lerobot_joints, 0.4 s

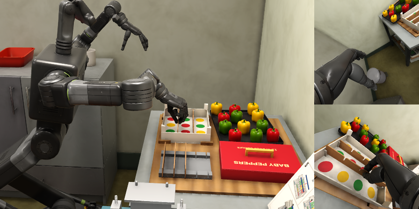R joints 108 30 -101 117 50 -82 98, 514 -56 863, 11 2 -99, 99 -6 11, 0, tips 14 40 124, 21 52 126, 8 51 125, -9 40 61, -19 36 57. L joints -45 81 103 123 97 -99 24, 324 432 1050, 0 0 -100, -100 0 0, 96, tips 15 12 123, 21 -106 124, 4 -106 125, -13 -107 122, -28 -104 102. Torso joints 182. Base. Camera 368 -1514 1517, 4 93 -37, 100 -4 1
{"right_j1.pos": 108.2, "right_j2.pos": 29.6, "right_j3.pos": -101.1, "right_j4.pos": 117.0, "right_j5.pos": 49.9, "right_j6.pos": -81.7, "right_j7.pos": 97.5, "right_grip.pos": 0, "right_thumb_x.pos": 14.3, "right_thumb_y.pos": 39.7, "right_thumb_z.pos": 123.7, "right_index_x.pos": 20.7, "right_index_y.pos": 51.9, "right_index_z.pos": 125.6, "right_middle_x.pos": 7.5, "right_middle_y.pos": 51.4, "right_middle_z.pos": 124.5, "right_ring_x.pos": -9.4, "right_ring_y.pos": 40.1, "right_ring_z.pos": 60.6, "right_little_x.pos": -19.5, "right_little_y.pos": 36.0, "right_little_z.pos": 56.9, "left_j1.pos": -45.3, "left_j2.pos": 80.6, "left_j3.pos": 103.1, "left_j4.pos": 122.9, "left_j5.pos": 96.6, "left_j6.pos": -99.5, "left_j7.pos": 24.1, "left_grip.pos": 100, "left_thumb_x.pos": 15.0, "left_thumb_y.pos": 12.0, "left_thumb_z.pos": 123.1, "left_index_x.pos": 21.1, "left_index_y.pos": -105.7, "left_index_z.pos": 124.2, "left_middle_x.pos": 4.0, "left_middle_y.pos": -106.2, "left_middle_z.pos": 125.3, "left_ring_x.pos": -12.6, "left_ring_y.pos": -106.9, "left_ring_z.pos": 121.5, "left_little_x.pos": -28.2, "left_little_y.pos": -104.4, "left_little_z.pos": 102.2, "t1.pos": 181.7, "forward.pos": 0.0, "left.pos": 0.0, "turn_left.pos": 0.0}

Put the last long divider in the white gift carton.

{"right_j1.pos": 106.3, "right_j2.pos": 29.3, "right_j3.pos": -102.0, "right_j4.pos": 116.8, "right_j5.pos": 47.6, "right_j6.pos": -81.2, "right_j7.pos": 98.5, "right_grip.pos": 0, "right_thumb_x.pos": 17.9, "right_thumb_y.pos": 64.4, "right_thumb_z.pos": 112.3, "right_index_x.pos": 19.9, "right_index_y.pos": 38.2, "right_index_z.pos": 119.7, "right_middle_x.pos": 5.3, "right_middle_y.pos": 40.8, "right_middle_z.pos": 118.5, "right_ring_x.pos": -9.6, "right_ring_y.pos": 40.6, "right_ring_z.pos": 60.9, "right_little_x.pos": -18.8, "right_little_y.pos": 35.9, "right_little_z.pos": 57.1, "left_j1.pos": -45.2, "left_j2.pos": 80.6, "left_j3.pos": 103.1, "left_j4.pos": 122.9, "left_j5.pos": 96.6, "left_j6.pos": -99.5, "left_j7.pos": 24.1, "left_grip.pos": 100, "left_thumb_x.pos": 15.0, "left_thumb_y.pos": 12.0, "left_thumb_z.pos": 123.1, "left_index_x.pos": 21.1, "left_index_y.pos": -105.7, "left_index_z.pos": 124.2, "left_middle_x.pos": 4.0, "left_middle_y.pos": -106.2, "left_middle_z.pos": 125.3, "left_ring_x.pos": -12.6, "left_ring_y.pos": -106.9, "left_ring_z.pos": 121.5, "left_little_x.pos": -28.2, "left_little_y.pos": -104.4, "left_little_z.pos": 102.2, "t1.pos": 181.9, "forward.pos": 0.0, "left.pos": 0.0, "turn_left.pos": 0.0}
